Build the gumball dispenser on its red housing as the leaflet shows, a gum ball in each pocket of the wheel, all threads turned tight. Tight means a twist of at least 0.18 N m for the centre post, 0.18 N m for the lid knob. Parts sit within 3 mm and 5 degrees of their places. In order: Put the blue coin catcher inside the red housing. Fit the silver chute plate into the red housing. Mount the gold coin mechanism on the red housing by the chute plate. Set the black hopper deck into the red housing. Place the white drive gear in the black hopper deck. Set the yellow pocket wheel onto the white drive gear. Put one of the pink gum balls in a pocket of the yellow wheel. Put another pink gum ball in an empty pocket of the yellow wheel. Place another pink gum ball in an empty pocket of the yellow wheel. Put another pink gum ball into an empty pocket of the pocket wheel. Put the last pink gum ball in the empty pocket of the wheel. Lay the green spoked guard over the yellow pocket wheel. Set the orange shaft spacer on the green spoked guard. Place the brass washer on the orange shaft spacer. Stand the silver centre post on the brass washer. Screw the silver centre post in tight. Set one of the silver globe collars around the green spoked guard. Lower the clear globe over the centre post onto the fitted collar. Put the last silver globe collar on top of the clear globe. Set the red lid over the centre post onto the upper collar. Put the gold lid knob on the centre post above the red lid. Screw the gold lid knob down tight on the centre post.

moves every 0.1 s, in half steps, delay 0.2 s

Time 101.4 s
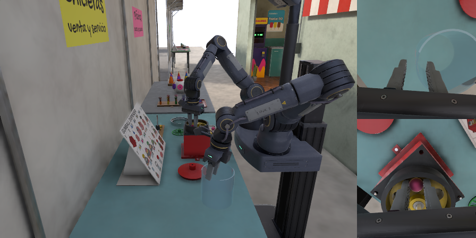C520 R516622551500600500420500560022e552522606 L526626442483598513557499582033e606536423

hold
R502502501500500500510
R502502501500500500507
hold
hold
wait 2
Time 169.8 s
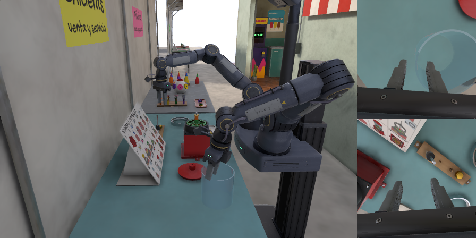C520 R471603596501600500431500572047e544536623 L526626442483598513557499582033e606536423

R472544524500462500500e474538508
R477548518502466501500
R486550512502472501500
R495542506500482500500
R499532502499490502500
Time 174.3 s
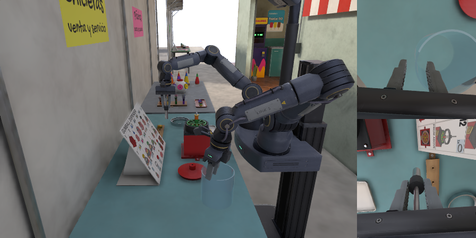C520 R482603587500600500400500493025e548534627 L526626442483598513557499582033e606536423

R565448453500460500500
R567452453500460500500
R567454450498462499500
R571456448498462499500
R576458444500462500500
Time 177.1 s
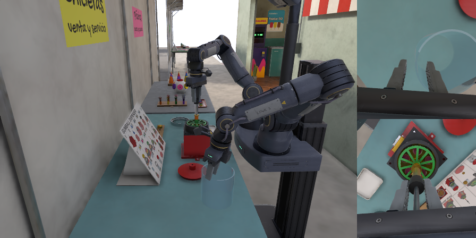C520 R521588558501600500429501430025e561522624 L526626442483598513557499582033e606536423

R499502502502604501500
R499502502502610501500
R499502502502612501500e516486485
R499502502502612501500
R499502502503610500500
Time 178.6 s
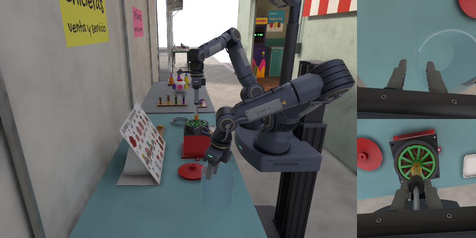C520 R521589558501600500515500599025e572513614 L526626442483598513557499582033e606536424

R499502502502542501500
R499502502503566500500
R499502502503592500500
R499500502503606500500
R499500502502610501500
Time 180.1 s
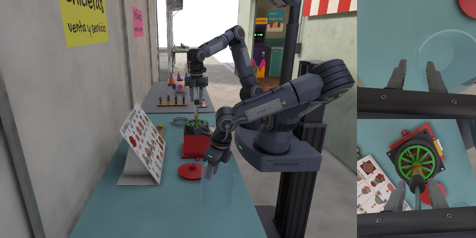C520 R521589558501600500591499458037e576509608 L526626442483598513557499582033e606536423

R502502501500466500500e494504508
R502502501500432500500
R502502501500406500500
R502502501500394500500
R502502501500390500500
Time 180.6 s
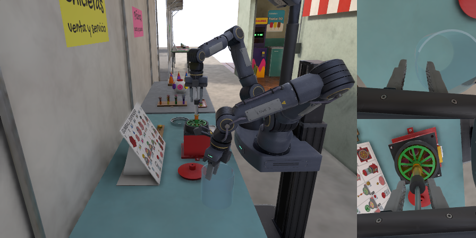C520 R521589558501600500600499501037e575510610 L526626442483598513557499582033e606536423

R502502501498390499500
R502502501498388499500
R502502501500390500500
R502502501499390502500e488510516
R502502501498392499500
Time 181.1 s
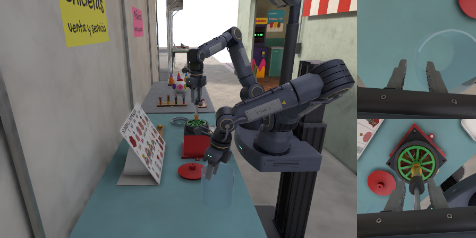C520 R521589558501600500552499585037e573512612 L526626442483598513557499582033e606536423

R502502501498390499500
R501502498500388500500
R502502501500390500500
R502502501500392500500
R502502501497390500500
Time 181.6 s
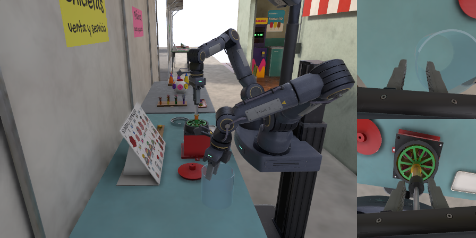C520 R521589558501600500456500590037e570514616 L526626442483598513557499582033e606536423

R502502501498388499500e484514518
R502502501500390500500
R500502500500390500500
R503502500500390500500
R502500501499392502500e481518519
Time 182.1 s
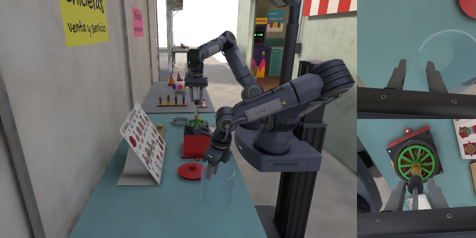C520 R521589558501600500401501511037e566518620 L526626442483598513557499582033e606536423

R502502501497390500500
R500502503498390499500
R502502501500390500500
R501502498500392500500
R502502501500390500500e471530519
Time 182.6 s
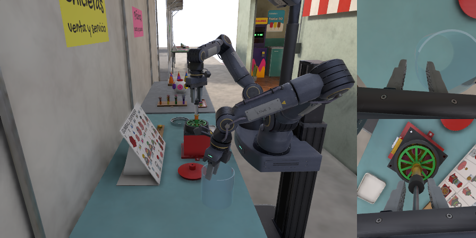C520 R521589558501600500437501423037e561523624 L526626442483598513557499582033e606536423

R500502500497388500500
R502502501497392500500
R502502501500390500500
R502502501500396500500e467536511
R502502501500434500500
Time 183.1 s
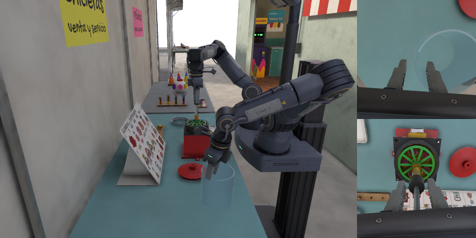C520 R521589558501600500531500405037e553531629 L526626442483598513557499582033e606536423

R502502501500476500500
R503502500500496500500
R500502500500500500463
R502502501
hold
hold
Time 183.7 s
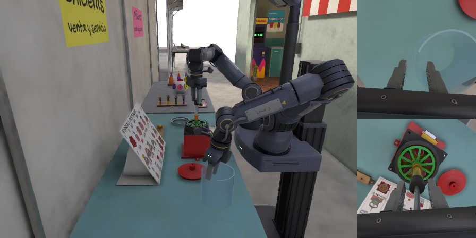C520 R520589558501600500557500418037e550534630 L526626442483598513557499582033e606536423

hold
hold
hold
hold
R502502501500546500500
R502502501502592501500
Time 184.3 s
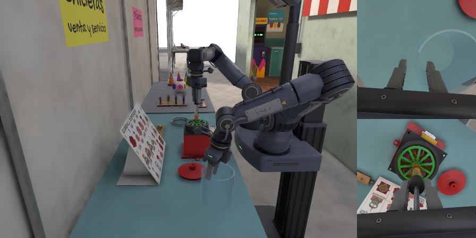C520 R521589558501600500557500418025e551534630 L526626442483598513557499582033e606536423

R502502501502614501500
R500502503502614501500e529468484
R502500501502612501500
R502500501503612500500
R500500500503612500500
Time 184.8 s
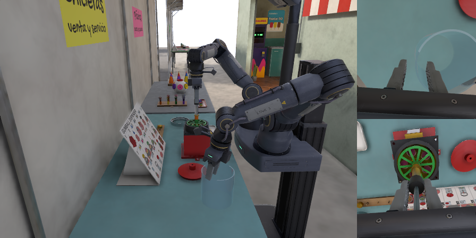C520 R521589558501600499478500403025e558526626 L526626442483598513557499582033e606536423

R500500500503612500500
R500500500503614500500
R500500500503612500500e517482483
R500500500503612500500
R500500500503614500500
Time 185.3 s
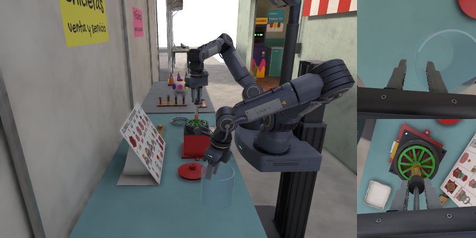C520 R521589558501600500405500469025e565519621 L526626442483598513557499582033e606536424

R500500500501614498500
R499500502500614500500
R499500502500612500500
R499500502500614500500e508492489
R499500502501612498500
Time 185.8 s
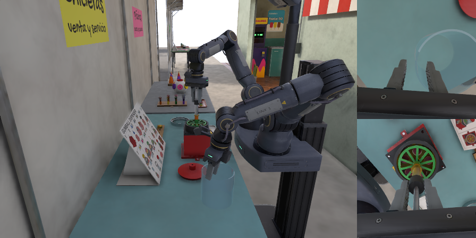C520 R521589558501600500424501565025e570515617 L526626442483598513557499582033e606536424

R499500502501614498500
R499500502503614500500
R499500502502612501500
R499500502502612501500
R499500502503612500500
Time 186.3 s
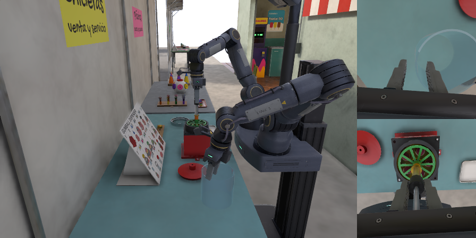C520 R521589558501600500517500599025e572512614 L526626442483598513557499582033e606536423

R499498502503612500500
R499498502503614500500
R499498502503612500500
R499498502503612500500e503498492
R499498502503614500500
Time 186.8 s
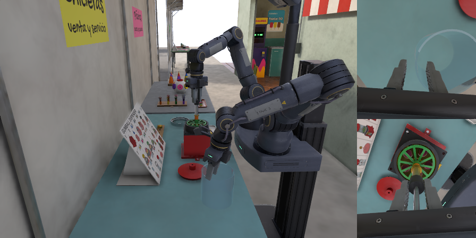C520 R521589558501600499593500537025e575510610 L526626442483598513557499582033e606536423

R499498502503604500512
R499498502503568500500
hold
hold
hold
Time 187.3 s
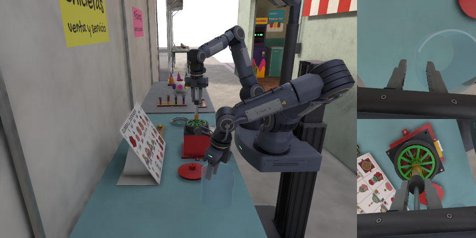C520 R521589558500600500590500457033e576510609 L526626442483598513557499582033e606536424

hold
R503502502500500500500
R502502501500498500500
R502504501500484500500
R502504501500466500500
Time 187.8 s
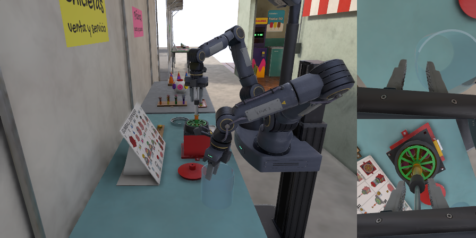C520 R521589558501600500591500458037e576510609 L526626442483598513557499582033e606536424

R502504501500434500500
R502502501500406500500
R502502501498392499500
R502502501498390499500
R502502501500388500500
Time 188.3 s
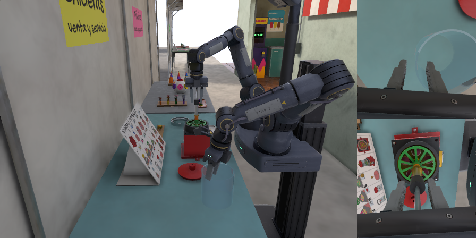C520 R521589558501600500598499520037e575511610 L526626442483598513557499582033e606536424

R502502501500388500500e488508516
R502502501498390499500
R500502500498388499500
R500502500499392502500
R502502501499392502500
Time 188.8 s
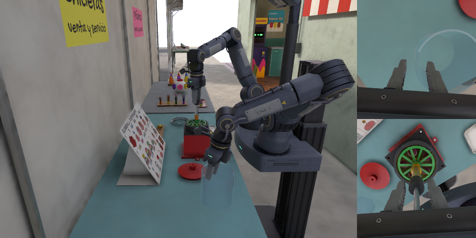C520 R521589558501600500534499594037e572513613 L526626442483598513557499582033e606536423

R502500501500392500500
R502500501500388500500
R502502501500390500500e484512515
R502504501500390500500
R500502500498390499500
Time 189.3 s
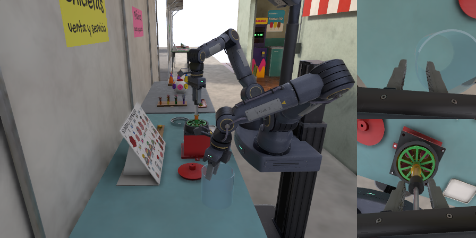C520 R521589558500600500440500580037e570515617 L526626442483598513557499582033e606536423

R502500501498390499500
R502502501500390500500
R502502501500390500500e481518516
R502502501500392500500
R502502501500390500500
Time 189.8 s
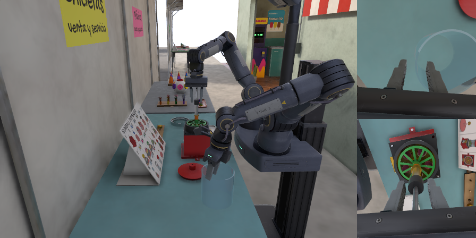C520 R521589558501600500400501492037e565518621 L526626442483598513557499582033e606536423

R502502501499390502500
R502502501498388499500e475524521
R502502501498390499500
R500502500500392500500
R503502500499390502500
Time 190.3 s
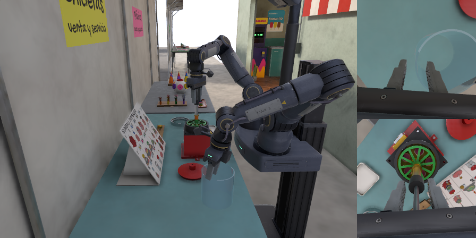C520 R521589558501600500453501411037e559524625 L526626442483598513557499582033e606535423

R502502501498390499500e470536517
R502502501498388499500
R500502500500398500500
R502502501499434502500
hold
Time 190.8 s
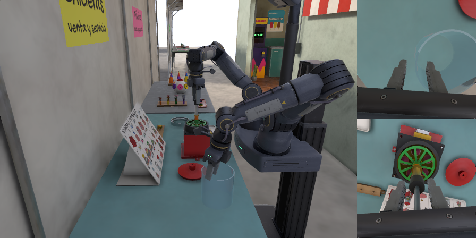C520 R521589558501600500549500413037e552533629 L526626442483598513557499582033e606536424

hold
R501502498500500500463
hold
hold
hold
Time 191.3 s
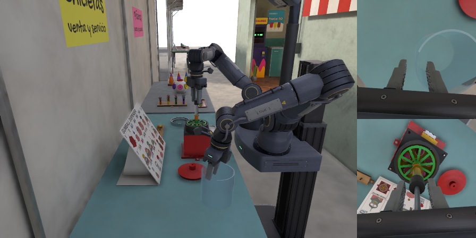C520 R521589558501600500558500418037e551534630 L526626442483598513557499582033e606536424

hold
hold
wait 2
R502500501502546501500e511486496
R502500501502592501500
R502500501503612500500
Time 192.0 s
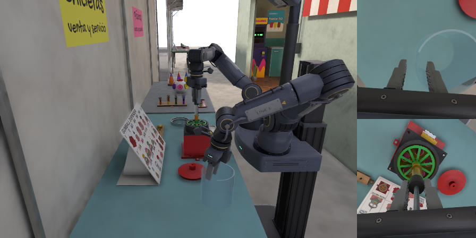C520 R521589558501600500555499416025e552533629 L526626442483598513557499582033e606536424

R502500501503612500500
R502500501502612501500
R502500501502612501500e526472482
R502500501503610500500
R502500501503612500500
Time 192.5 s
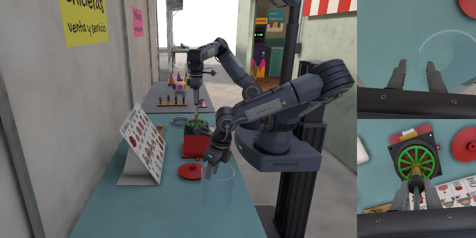C520 R521589558501600500458500409025e560524625 L526626442483598513557499582033e606536424

R502500501503612500500
R500500500503614500500
R500500500501612498500
R500500500501614498500e514488485
R500500500500616500500
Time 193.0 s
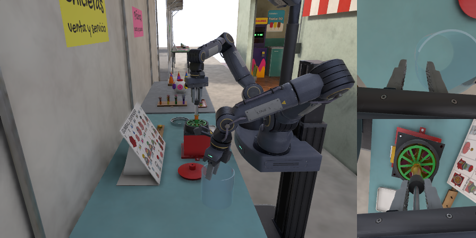C520 R521589558501600500401501488025e566518620 L526626442483598513557499582033e606536424

R498500499500614500500
R498500499501612498500
R498500499501612498500
R497498500502612501500
R497498500502614501500
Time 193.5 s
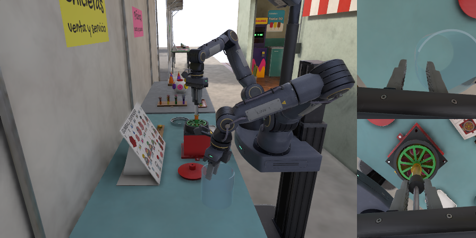C520 R521589558501600500439501579025e570514616 L526626442483598513557499582033e606536424

R497498500502614501500e507492490
R497498500502612501500
R496498502502612501500
R496498502503614500500
R498498503503612500500
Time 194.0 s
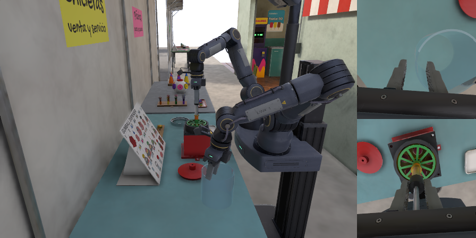C520 R521589558501600499536500593025e573512613 L526626442483598513557499582033e606536423

R498498503503612500500
R498498503503614500500
R498498503503614500500
R498498503503612500500
R499498504503606500512
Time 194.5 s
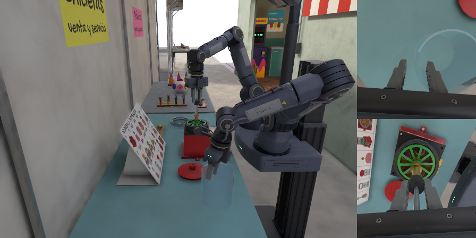C520 R521589558501600499599499517025e576510610 L526626442483598513557499582033e606536423

R499498504503568500500e500500497
R499498504503526500500
hold
hold
R503502500
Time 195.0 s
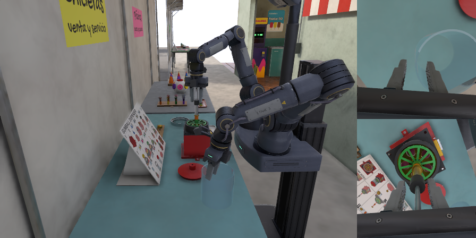C520 R520589558500600500590500457037e576510609 L526626442483598513557499582033e606536424

hold
hold
hold
R502504501500486500500
R502504501500464500500
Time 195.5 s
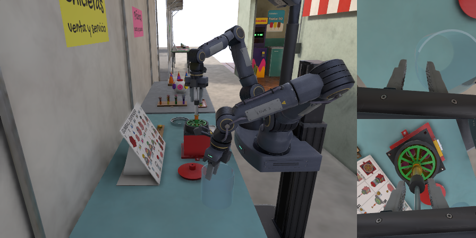C520 R521589558500600500591500458037e576510609 L526626442483598513557499582033e606536424

R502504501500432500500
R502502501500408500500
R500502503498396499500
R500500500498390499500
R500502500500390500500
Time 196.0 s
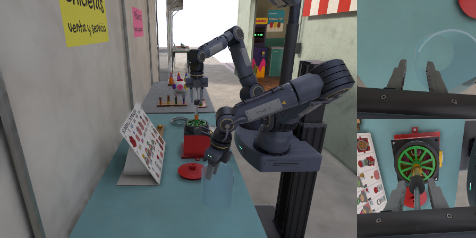C520 R521589558501600500598499521037e575511610 L526626442483598513557499582033e606536424

R502502501500388500500
R503502502500388500500
R502502501498390499500e488510516
R502502501498390499500
R499502502500390500500
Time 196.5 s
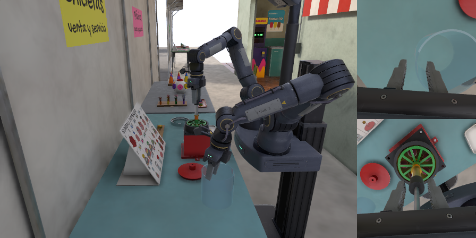C520 R521589558501600500535499594037e572512613 L526626442483598513557499582033e606536424

R503500500499392502500
R502502501500392500500
R502502501500390500500
R500502500498390499500e483512517
R502502501498390499500
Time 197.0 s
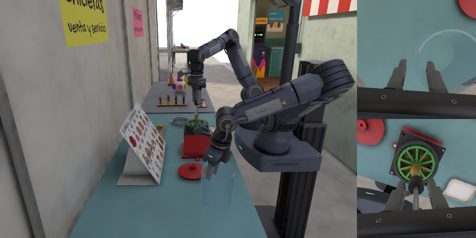C520 R521589558501600500440500580037e570514616 L526626442483598513557499582033e606536424

R502502501500392500500
R502502501500388500500
R502502501500388500500e481518519
R502502501499390502500
R502502501498392499500
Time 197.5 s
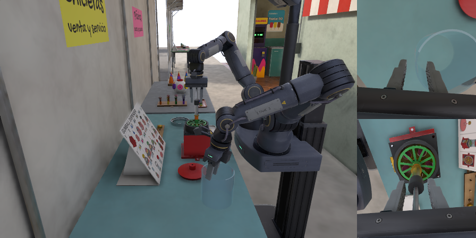C520 R521589558501600500400501491037e565518620 L526626442483598513557499582033e606536423

R502502501498392499500
R500502500500390500500
R503502500499390502500e474528518
R500502500500390500500
R500502503498392499500
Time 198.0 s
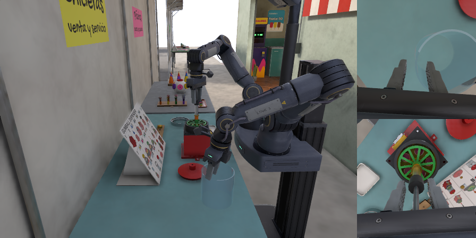C520 R521589558501600500454500411037e559524625 L526626442483598513557499582033e606536424

R502502501498390499500
R503502500500392500500
R503502500499396502500e468536513
R502502501500434500500
R500502503500474500500
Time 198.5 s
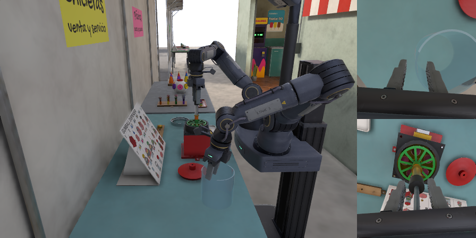C520 R521589558501600500548500412037e552532629 L526626442483598513557499582033e606536424

hold
R503502500500500500463
hold
hold
hold
hold
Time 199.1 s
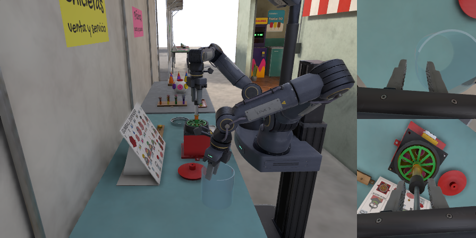C520 R521589558501600501558500418037e551534630 L526626442483598513557499582033e606536423

hold
hold
hold
R500500500500546500500
R500500500500592500500
R502500501500612500500
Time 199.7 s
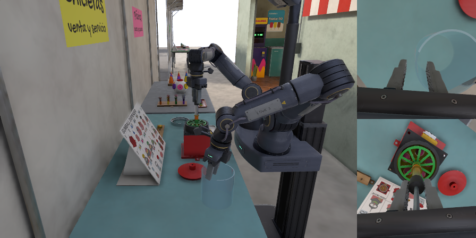C520 R521589558501600500547500412025e552533629 L526626442483598513557499582033e606536423

R500500503502612501500
R502500501502614501500e527470483
R500500500502612501500
R500500500502612501500
R500500500503612500500
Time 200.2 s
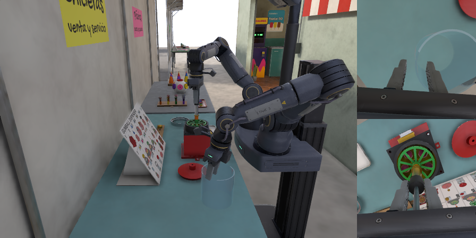C520 R521589558501600499449500414025e560524625 L526626442483598513557499582033e606536423

R500500500503614500500
R500500500503612500500
R500500500503612500500
R500500500503608500500e512488487
R499500502501582498500
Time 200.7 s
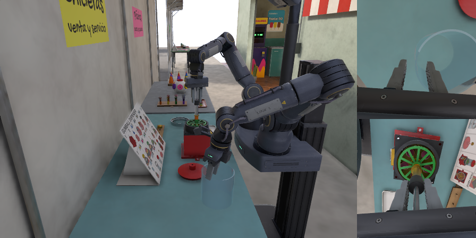C520 R521589558501600500400501499025e566517620 L526626442483598513557499582033e606536424

R499500502500554500500
R499500502500540500500
R499500502500538500500
R499500502500538500500
R499500502500542500500
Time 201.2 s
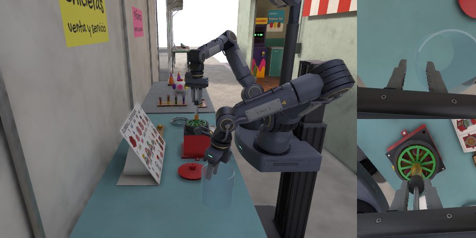C520 R521590558501600500414501551025e568516618 L526626442483598513557499582033e606536424

R499500502501568498500
R499500502501594498500
R499500502502610501500
R499500502502612501500
R499500502502614501500
